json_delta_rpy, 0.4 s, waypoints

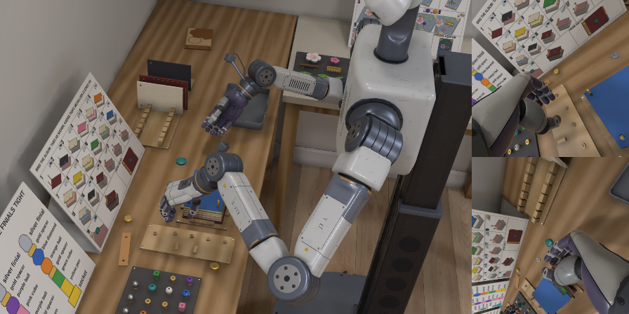R 500 -141 123, 39 91 -15, 42 -32 -85, 10, tips 15 34 125, 21 59 125, 4 59 125, -12 60 122, -27 62 109. L 498 201 96, 0 0 -100, -100 0 0, 31, tips 15 -24 125, 21 -70 126, 4 -70 126, -12 -70 122, -28 -72 110. Base. Camera 230 1342 1325, 9 -75 -66, -98 -17 6

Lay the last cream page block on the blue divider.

{"right": {"position": {"x": 14.7, "y": -52.1, "z": 1.1}, "rotation": {"roll": -7.8, "pitch": -17.6, "yaw": -17.9}, "grip": 0.11, "thumb": {"thumb_x": 0.1, "thumb_y": 0.2, "thumb_z": 0.2}, "index": {"index_x": 0.0, "index_y": -0.5, "index_z": 0.0}, "middle": {"middle_x": 0.0, "middle_y": 0.1, "middle_z": 0.0}, "ring": {"ring_x": 0.0, "ring_y": -0.1, "ring_z": 0.0}}, "left": {"position": {"x": 0.1, "y": -0.1, "z": -0.4}, "rotation": {"roll": 0.1, "pitch": 0.0, "yaw": 0.0}, "thumb": {"thumb_x": 0.1, "thumb_y": 0.2, "thumb_z": 0.0}, "index": {"index_x": -0.1, "index_y": 0.6, "index_z": 0.0}, "middle": {"middle_x": 0.0, "middle_y": 0.1, "middle_z": 0.0}, "ring": {"ring_x": 0.0, "ring_y": 0.1, "ring_z": 0.0}, "little": {"little_x": 0.1, "little_y": 0.2, "little_z": 0.0}}, "base": {"forward": 0.0, "left": 0.1, "turn_left": 0.0}}
